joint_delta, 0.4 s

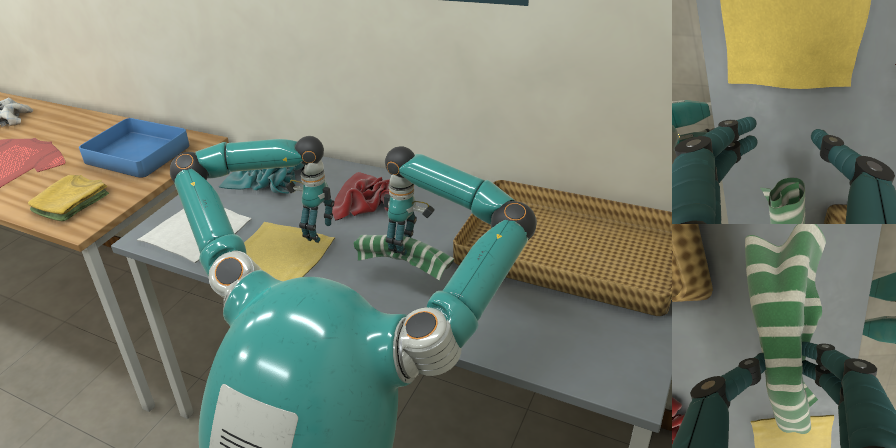R joints 133 46 -69 98 109 -100 -95, 454 -5 144, 0 1 -100, -100 0 0, 29, tips 0 -23 145, 12 23 146, -12 23 146. L joints 152 87 -100 118 -62 89 60, 434 229 139, 0 -1 -100, 100 1 0, 59, tips 0 39 146, 12 -38 147, -12 -37 147. Torso joints 331. Base. Camera -765 -634 1153, 68 46 -56, 50 -86 -10

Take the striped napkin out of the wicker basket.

R500501500501500500500485t500505499i500497499m500496499 L500500500501500500501501t500500500i500500500m500500500 B491515500
